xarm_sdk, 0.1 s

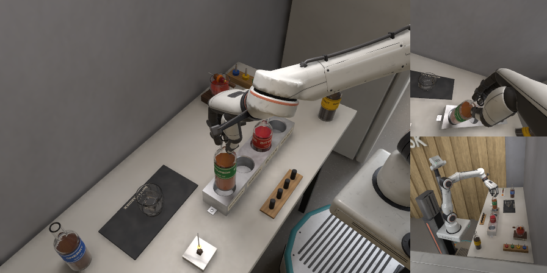R 433 396 269, 0 0 -100, 96 -29 0, 16, tips 21 47 176, 34 85 178, 9 84 177, -14 61 79, -31 59 72. Base. Camera 54 809 916, 50 -45 -74, -69 -72 -3
arm.set_servo_cartesian([432.9, 395.7, 268.9, -180.0, 0.1, 72.9])
arm.set_gripper_position(101)
arm.move_thumb(21.2, 46.9, 176.3)
arm.move_index(34.1, 84.6, 178.2)
arm.move_middle(8.5, 84.2, 177.2)
arm.move_ring(-14.2, 61.0, 79.3)
arm.move_little(-31.5, 59.4, 71.9)
base.move(0.0, 0.0, 0.0)

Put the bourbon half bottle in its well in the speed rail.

arm.set_servo_cartesian([432.9, 395.5, 260.1, -180.3, 0.0, 72.9])
arm.set_gripper_position(8)
arm.move_thumb(24.2, 76.7, 165.3)
arm.move_index(30.5, 66.7, 171.3)
arm.move_middle(7.9, 72.0, 171.5)
arm.move_ring(-14.4, 61.4, 79.2)
arm.move_little(-30.7, 59.3, 72.2)
